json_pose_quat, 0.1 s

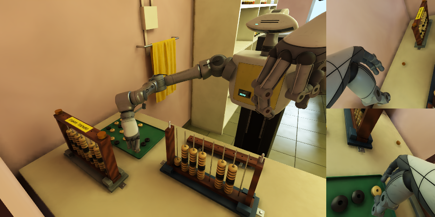R 702 -288 26, 0 0 -100, 51 86 0, 22, tips 15 24 122, 17 77 123, 7 47 80, -11 43 71. L 702 210 433, 0 0 -100, -87 50 0, 54, tips 13 -16 134, 26 -86 135, 6 -86 135, -11 -44 71. Base. Camera 1015 250 577, -59 -64 -49, -71 70 -6
{"right": {"position": [0.702, -0.288, 0.026], "rotation": [0.001, 0.262, 0.965, -0.001], "gripper": 0.022, "thumb": [0.015, 0.024, 0.122], "index": [0.017, 0.077, 0.123], "middle": [0.007, 0.047, 0.080], "ring": [-0.011, 0.043, 0.071]}, "left": {"position": [0.702, 0.210, 0.433], "rotation": [0.000, 0.501, -0.866, -0.002], "gripper": 0.054, "thumb": [0.013, -0.016, 0.134], "index": [0.026, -0.086, 0.135], "middle": [0.006, -0.086, 0.135], "ring": [-0.011, -0.044, 0.071]}, "base": [0.000, 0.000, 0.000]}

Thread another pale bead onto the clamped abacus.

{"right": {"position": [0.702, -0.289, 0.008], "gripper": 0.014, "thumb": [0.016, 0.029, 0.122], "index": [0.018, 0.072, 0.123]}, "left": {"thumb": [0.012, -0.015, 0.134], "middle": [0.007, -0.086, 0.135], "ring": [-0.011, -0.044, 0.072]}}
